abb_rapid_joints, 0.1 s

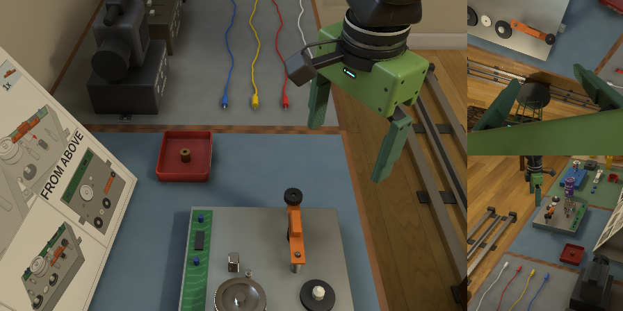R joints -8 25 114 0 41 152, 725 89 177, 0 0 -100, 57 -82 0, 104. Torso joints 531. Base. Camera 851 473 540, 3 -70 -71, -100 -3 -1
MoveAbsJ [-7.6,25.1,114.0,0.2,40.8,152.4], vmax, fine, tool0;
g_MoveTo 104.0;
Set_torso [531.3];
Set_base [0.0,0.0,0.0];

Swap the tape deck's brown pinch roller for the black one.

Stop;
